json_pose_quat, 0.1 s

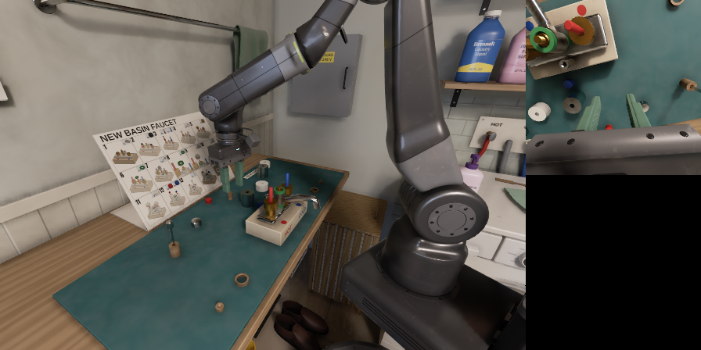R 446 265 140, 0 -1 -100, -30 95 -1, 39. Base. Camera -89 521 441, 76 -50 -42, -55 -83 0
{"arm": {"position": [0.446, 0.265, 0.140], "rotation": [0.000, 0.152, -0.988, 0.003], "gripper": 0.039}, "base": [0.000, 0.000, 0.000]}

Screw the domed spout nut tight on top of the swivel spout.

{"arm": {"position": [0.470, 0.306, 0.121], "rotation": [-0.002, 0.231, -0.973, 0.000]}}
